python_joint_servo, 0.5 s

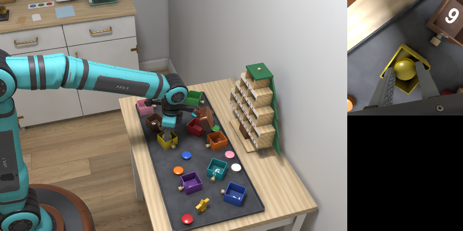R joints -10 4 111 3 70 25, 635 115 48, -11 3 -99, 28 96 0, 34. Camera 487 -849 1050, 13 72 -68, 98 -18 -1
arm.servo_j([-0.179, 0.077, 1.941, 0.052, 1.223, 0.441])
arm.gripper.move(0.034)

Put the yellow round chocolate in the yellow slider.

arm.servo_j([-0.197, 0.050, 2.002, 0.007, 1.092, 0.874])
arm.gripper.move(0.031)
